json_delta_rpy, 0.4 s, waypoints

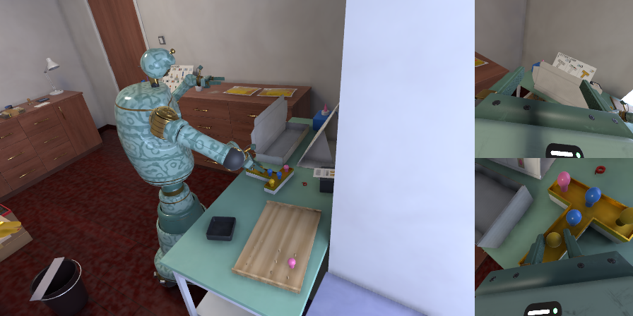R 479 -166 54, 70 -6 -71, -8 -100 0, 37. L 462 409 397, 90 -44 -7, -44 -90 7, 110. Base. Camera 81 -1339 882, 20 83 -52, 95 -30 -13

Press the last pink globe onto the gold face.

{"right": {"position": {"x": -4.6, "y": -1.7, "z": 10.0}, "rotation": {"roll": -0.1, "pitch": 0.0, "yaw": 0.0}}, "left": {"position": {"x": 0.1, "y": -0.1, "z": -0.2}}, "base": {"forward": 0.0, "left": -0.1, "turn_left": 0.0}}
